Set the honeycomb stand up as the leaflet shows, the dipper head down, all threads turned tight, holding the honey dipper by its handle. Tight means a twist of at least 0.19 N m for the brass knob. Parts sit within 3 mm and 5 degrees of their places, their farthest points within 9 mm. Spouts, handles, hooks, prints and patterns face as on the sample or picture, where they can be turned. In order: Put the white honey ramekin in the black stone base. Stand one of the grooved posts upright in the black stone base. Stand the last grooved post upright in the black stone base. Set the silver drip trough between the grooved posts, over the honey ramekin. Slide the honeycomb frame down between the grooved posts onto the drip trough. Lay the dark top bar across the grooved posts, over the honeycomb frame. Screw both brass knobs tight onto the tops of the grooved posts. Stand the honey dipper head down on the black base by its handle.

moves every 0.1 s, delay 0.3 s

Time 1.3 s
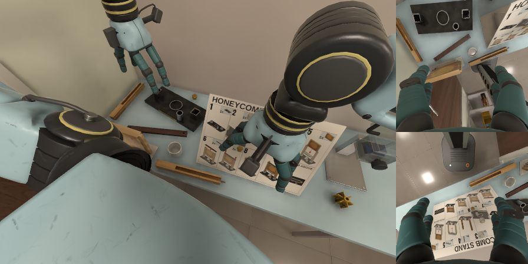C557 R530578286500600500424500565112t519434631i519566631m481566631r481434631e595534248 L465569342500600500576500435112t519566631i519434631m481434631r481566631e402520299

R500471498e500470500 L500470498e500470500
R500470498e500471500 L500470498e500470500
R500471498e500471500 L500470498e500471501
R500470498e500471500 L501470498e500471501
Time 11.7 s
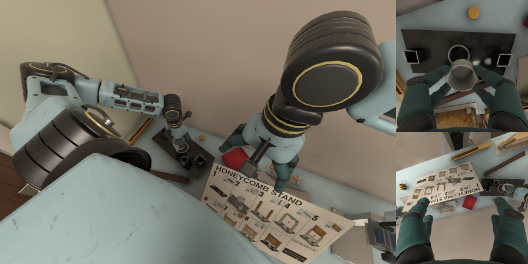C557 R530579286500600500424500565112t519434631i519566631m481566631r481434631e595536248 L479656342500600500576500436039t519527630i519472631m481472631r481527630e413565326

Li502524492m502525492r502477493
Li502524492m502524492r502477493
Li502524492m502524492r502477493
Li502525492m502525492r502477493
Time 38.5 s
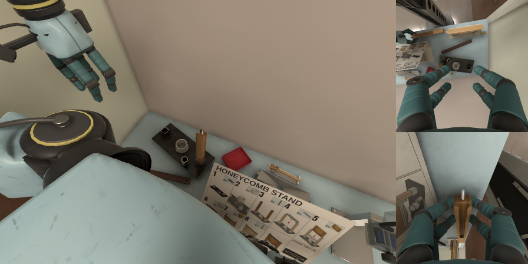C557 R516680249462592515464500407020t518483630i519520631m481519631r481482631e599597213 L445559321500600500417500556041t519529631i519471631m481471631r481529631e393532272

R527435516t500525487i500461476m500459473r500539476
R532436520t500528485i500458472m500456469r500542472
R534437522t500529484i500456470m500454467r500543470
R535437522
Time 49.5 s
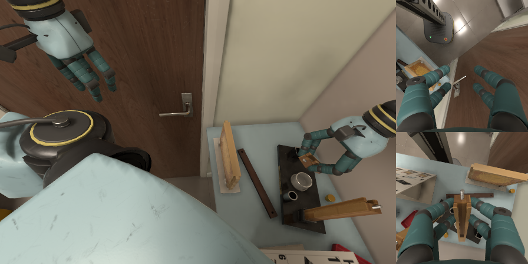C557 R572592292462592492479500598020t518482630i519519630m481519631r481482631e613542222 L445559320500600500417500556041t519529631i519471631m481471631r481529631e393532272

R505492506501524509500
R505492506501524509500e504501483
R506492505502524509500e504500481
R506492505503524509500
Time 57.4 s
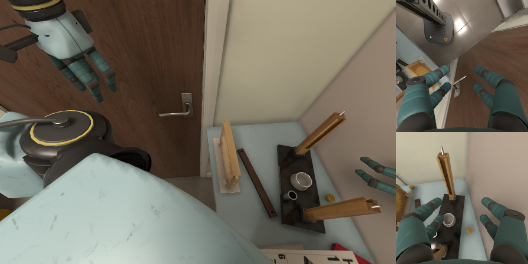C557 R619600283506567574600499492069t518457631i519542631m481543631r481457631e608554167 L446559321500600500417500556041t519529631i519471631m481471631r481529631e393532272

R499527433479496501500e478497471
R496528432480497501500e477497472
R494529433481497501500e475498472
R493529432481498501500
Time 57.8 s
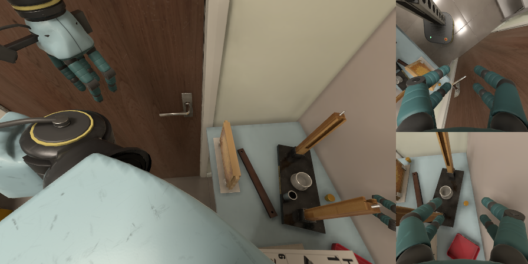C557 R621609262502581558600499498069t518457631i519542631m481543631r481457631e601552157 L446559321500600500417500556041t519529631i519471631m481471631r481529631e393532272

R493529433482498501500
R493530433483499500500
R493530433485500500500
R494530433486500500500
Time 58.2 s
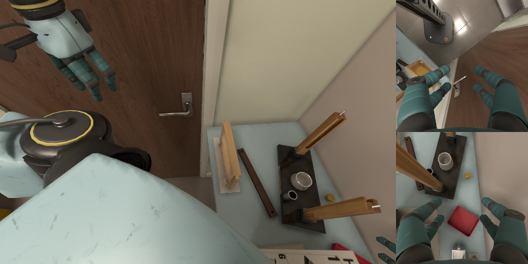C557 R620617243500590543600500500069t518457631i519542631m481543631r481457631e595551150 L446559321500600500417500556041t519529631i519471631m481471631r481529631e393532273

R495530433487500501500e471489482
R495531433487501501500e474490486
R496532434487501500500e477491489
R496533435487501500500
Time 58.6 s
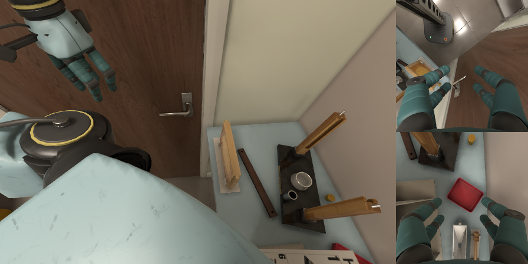C557 R618628219500596527600500500069t518457631i519542631m481543631r481457631e583547142 L446559321500600500417500556041t519529631i519471631m481471631r481529631e393532273

R497534436488501500500
R497534440488501500500
R498534447489501500500
R498532457490501500500
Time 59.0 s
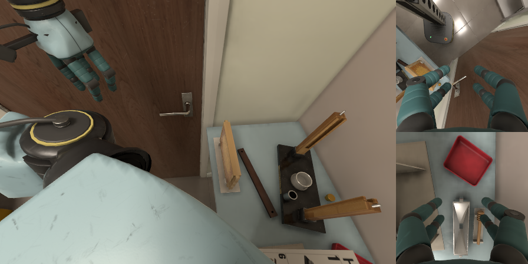C557 R617638198500599514600500499069t518457631i519542631m481543631r481457631e577544139 L446559321500600500417500556041t519529631i519471631m481471631r481529631e393532273

R499527471492501500500
R499521484494501500500
R500513492496501500500
Re502505500
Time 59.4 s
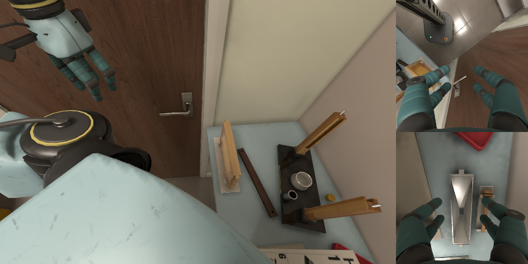C557 R616648184500600505600500498069t518457631i519542631m481543631r481457631e577543139 L446559321500600500417500556041t519529631i519471631m481471631r481529631e393532273

hold
hold
hold
hold
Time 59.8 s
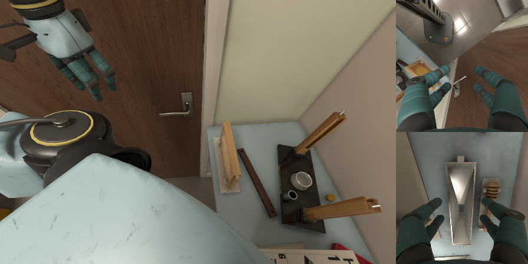C557 R616652180500600500600500497069t518457631i519542631m481543631r481457631e579544140 L446559321500600500417500556041t519529631i519471631m481471631r481529631e393532273

R499504498
R498509494
R498515488
R498518484
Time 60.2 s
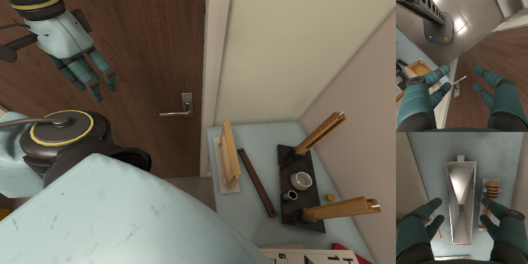C557 R616653180500600500600500497069t518457631i519542631m481543631r481457631e579544140 L446559321500600500417500556041t519529631i519471631m481471631r481529631e393532273

R499519485
R499518487
R499516492
R500512496
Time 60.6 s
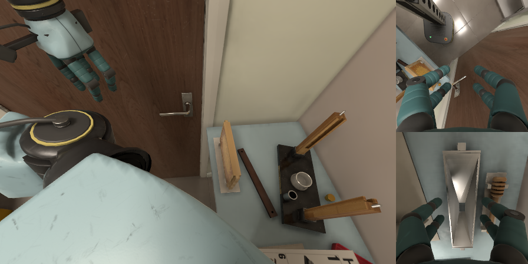C557 R616657177500600500600500497069t518457631i519542631m481543631r481457631e580545140 L446559321500600500417500556041t519529631i519471631m481471631r481529631e393532273

R499508499
hold
hold
hold
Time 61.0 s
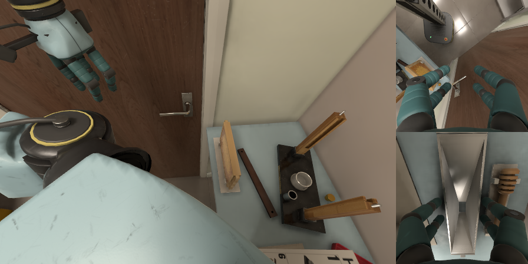C557 R615662174500600500600500497069t518457631i519542631m481543631r481457631e583546142 L446559321500600500417500556041t519529631i519471631m481471631r481529631e393532273

hold
hold
hold
R500500501
R500500502
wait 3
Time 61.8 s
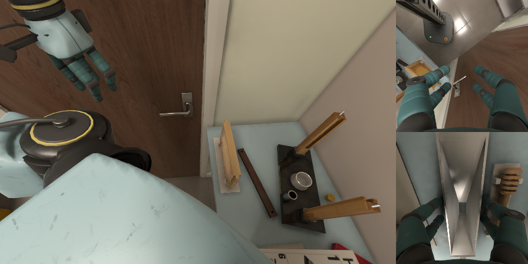C557 R615663174500600500600500497069t518457631i519542631m481543631r481457631e583547142 L446559321500600500417500556041t519529631i519471631m481471631r481529631e393532273

hold
Rt500505500i500495500m500495500r500505500
hold
Rt500505500i500495500
Rt500505500i500495500m500495500r500505500
Rt500505500i500495500m500495500r500505500
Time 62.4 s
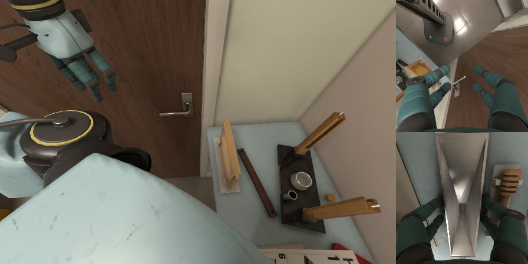C557 R615663174500600500600500497067t518458631i519542631m481542631r481458631e583547142 L446559321500600500417500556041t519529631i519471631m481471631r481529631e393532273

Rt500505500i500495500m500495500r500505500
Rt500505500i500495500m500495500r500505500
Rt500505500i500495500m500495500r500505500
Rt500505500i500495500m500495500r500505500
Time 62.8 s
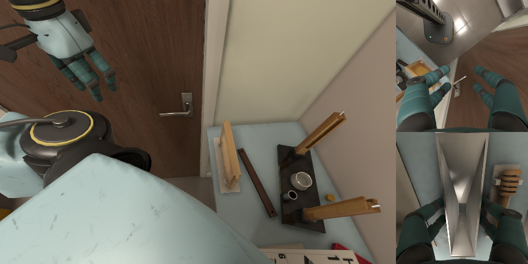C557 R615663174500600500600500497053t518466631i519535631m481535631r481464631e583547142 L446559321500600500417500556041t519529631i519471631m481471631r481529631e393532273

Rt500505500i500495500m500495500r500505500
Rt500505500i500495500m500495500r500505500
Rt500505500i500495500m500495500r500505500
Rt500499500i500501500m500499500r500506500
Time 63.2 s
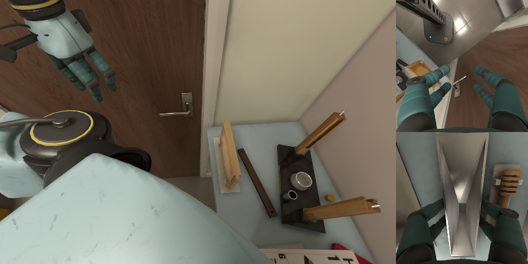C557 R615663174500600500600500497043t518471631i519530631m481531631r481469631e583547142 L446559321500600500417500556041t519529631i519471631m481471631r481529631e393532273

Rt500504499i500493498m500493498r500507498
Rt500513496i500480494m500480494r500518494
Rt500521493i500468488m500469488r500529488
Rt500521492i500468487m500467486r500530487
Rm500469487
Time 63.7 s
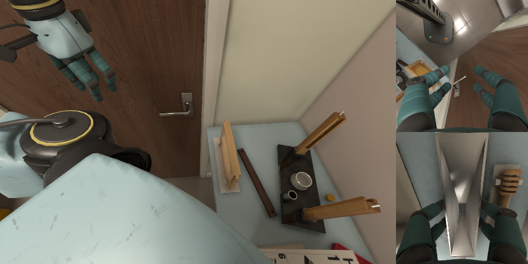C557 R615663174500600500600500497037t518474631i519527631m481527631r481475631e583547142 L446559321500600500417500556041t519529631i519471631m481471631r481529631e393532273

Rm500470488
Rt500511498i500484494m500484494r500517493
Rt500509498
Rt500510497m500485493r500517492
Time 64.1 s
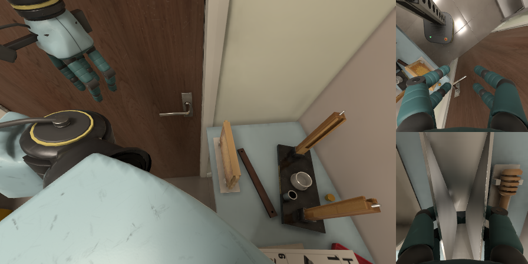C557 R615663174500600500600500497000t519492625i519504623m481505624r481494624e583547142 L446559321500600500417500556041t519529631i519471631m481471631r481529631e393532273

Rt500511495i500484491m500482490r500519490
R499494500t500512495i500483490m500481489
R499486500500499500500r500520489
R499474504500495500500
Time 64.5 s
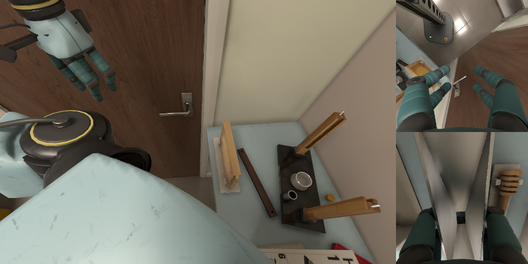C557 R615663174500600500600500497000t519493627i519504625m481505626r481494626e583547142 L446559321500600500417500556041t519529631i519471631m481471631r481529631e393532273

R500464509502487500500t500512495i500482490m500480489
R500456518503481500500m500480488r500521487e477488491
R501452526504476500500i500481489m500479488
R501451534504475500500t500513494
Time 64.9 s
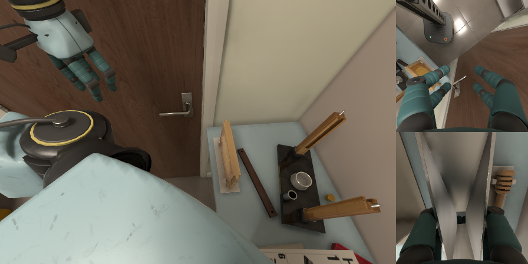C557 R615658175500600501600500500000t519493627i519504625m481505626r481495627e581545141 L446559321500600500417500556041t519529631i519471631m481471631r481529631e393532273

R500452539503474501500r500522487
R500453544503474501500i500481488m500479487
R499454547503474501500i500480488
R499454549504474502500r500522486
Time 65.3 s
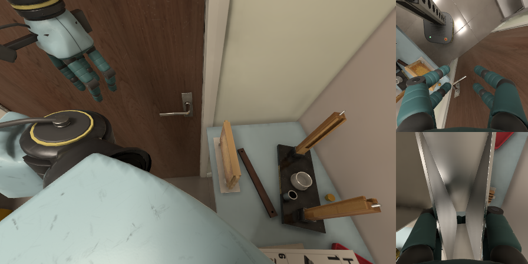C557 R616641185500600505596499529000t518493628i519504626m481505627r481495627e574540138 L446559321500600500417500556041t519529631i519471631m481471631r481529631e393532273

R498454550503474502500m500478487e516510505
R498454552503473502500
R498454552503473501500t500514493i500480487
R497454552503474501500m500478486r500523486
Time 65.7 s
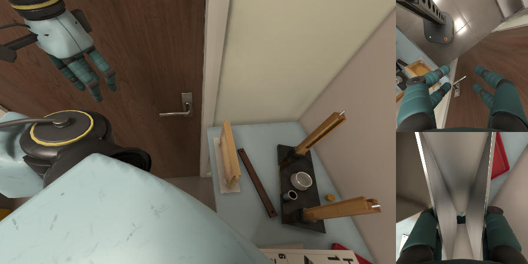C557 R615628198497600507586499552000t518493628i519503626m481505627r481495627e575540139 L446559321500600500417500556041t519529631i519471631m481471631r481529631e393532273

R495454552502474502500
R493454551502474502500
R492454549502474502500
R491454547502474501500
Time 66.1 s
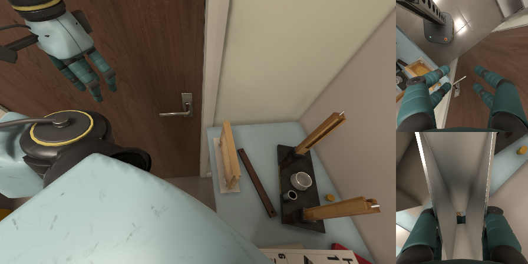C557 R615614214493599508567498574000t518493628i519503626m481505627r481495627e583544142 L446559321500600500417500556041t519529631i519471631m481471631r481529631e393532273

R490454546501474501500r500523485
R489456545501474500500t500513494
R488457544501473500500
R487460542501473500500
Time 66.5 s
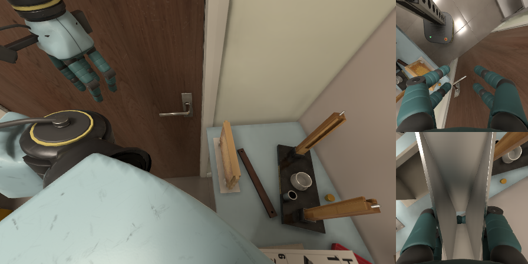C557 R612598232489599507540498592000t518493628i519503626m481505627r481495628e599549154 L446559321500600500417500556041t519529631i519471631m481471631r481529631e393532272

R487462540501473499500
R487465539501474499500
R487469539501474499500m500477486
R487474539501474499500e515495552
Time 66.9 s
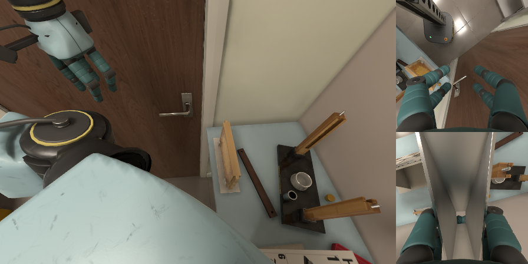C557 R609586244487599504515497599000t518493628i519503626m481505627r481495628e608551166 L445559321500600500417500556041t519529631i519471631m481471631r481529631e393532272

R488478538501474498500e512494549
R489483538502474498500i500479487e508489544
R491487538502474498500e504482542
R492492538502474498500m500477485e502483537
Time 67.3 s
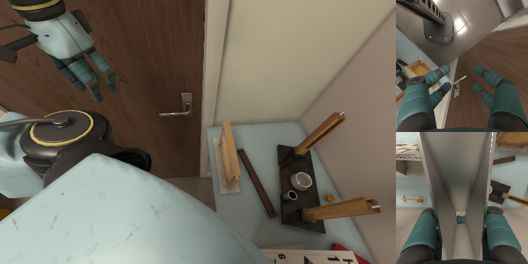C557 R605576256487599502485497599000t518493628i519503626m481505627r481495628e615551183 L446559321500600500417500556041t519529631i519471631m481471631r481529631e393532272

R493496537502474498500r500524485e499481537
R494500537502474498500e498485534
R496504537502474498500e497489534
R497507537503474498500
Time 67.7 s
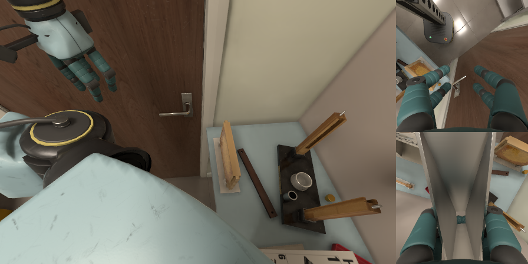C557 R602573270489599499454496589000t518493628i519503627m481505627r481495628e617545200 L446559321500600500417500556041t519529631i519471631m481471631r481529631e393532272

R498510536503474498500
R498514534503474498500
R499517533504474499500
R499521531504474499500
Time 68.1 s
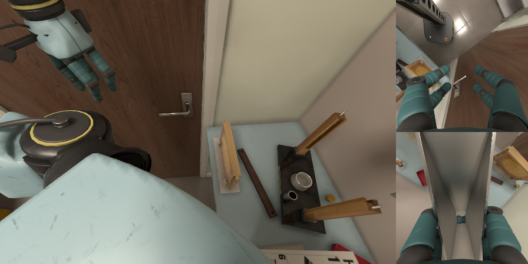C557 R601574281491600498433496574000t518493628i519503627m481505627r481495628e616543208 L445559320500600500417500556041t519529631i519471631m481471631r481529631e393532272

R500524528504474499500
R500526523503476499500r500524484
R500527516503478499500
R500524510503483499500i500479486
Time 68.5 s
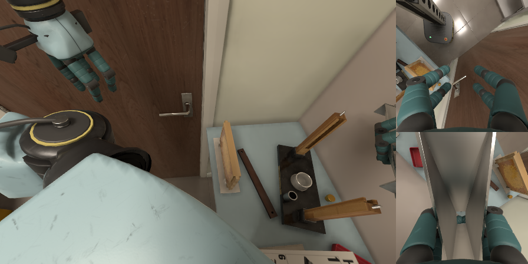C557 R601581293493600499413494549000t518493628i519503627m481505627r481495628e614545220 L445559320500600500417500556041t519529631i519471631m481471631r481529631e393532272

R500519505502487500500
R500512502502492500500
hold
Rt500513494
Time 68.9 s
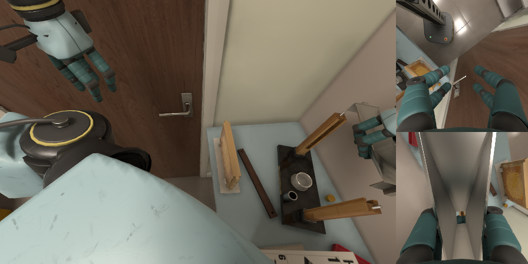C557 R601589298494600500405494529000t518493628i519503627m481505627r481495628e613548223 L445559320500600500417500556041t519529631i519471631m481471631r481529631e393532272

hold
R500499498
hold
hold
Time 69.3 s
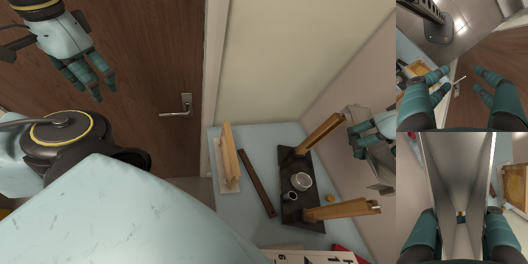C557 R601591298494600500404494526000t518493629i519503627m481505627r481495628e614549223 L445559320500600500417500556041t519529631i519471631m481471631r481529631e393532272

hold
hold
R500498497
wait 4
R500502498
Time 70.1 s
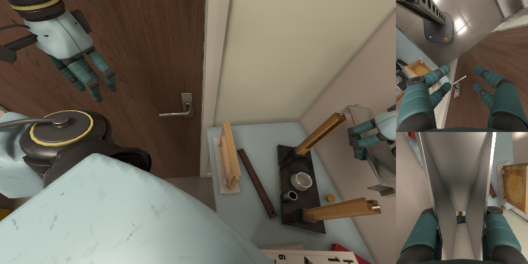C557 R601591298493600501404494526000t518493629i519503627m481505627r481495628e614549222 L445559320500600500417500556041t519529631i519471631m481471631r481529631e393532272

R501506498501499500500
R501510498
R500513498
R499514498e501504497
R499514499e501504498
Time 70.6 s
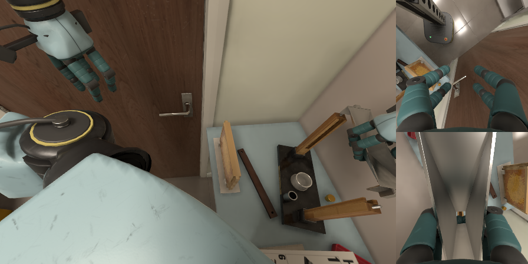C557 R602592298494600501403493525000t518493629i519503627m481505627r481495628e614550222 L445559320500600500417500556041t519529631i519471631m481471631r481529631e393532272

R499512499e501503499
R500511499e501503499
R500509499
R500508499m500476484
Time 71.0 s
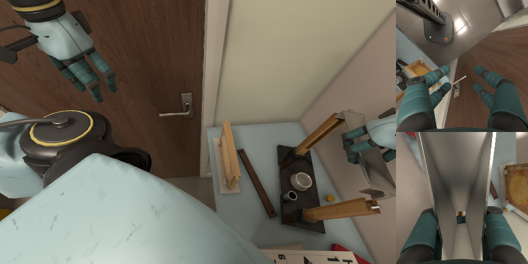C557 R601597298493600501403493525000t518493629i519503627m481505627r481495628e614552221 L445560320500600500417500556041t519529631i519471631m481471631r481529631e393533272

hold
hold
hold
hold
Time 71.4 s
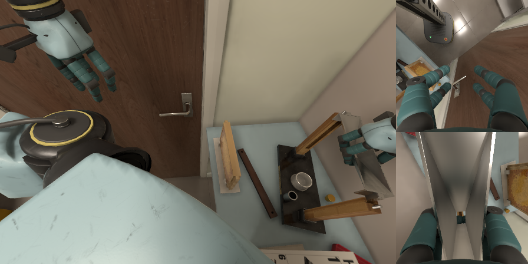C557 R601600298493600501403493525000t518493629i519503627m481505627r481495628e614552221 L445559320500600500417500556041t519529631i519471631m481471631r481529631e393532272

hold
R500507498
R500515498t500513495
R500527498
R500534499r500525483
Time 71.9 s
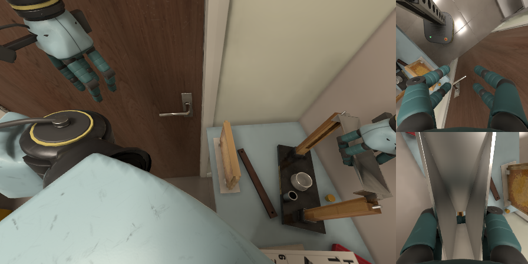C557 R602601298493600501403493525000t518493629i519503627m481505627r481495628e614553221 L445559320500600500417500556041t519529631i519471631m481471631r481529631e393532272

R500540498t500513494
R499542498
R499544498
R499544498
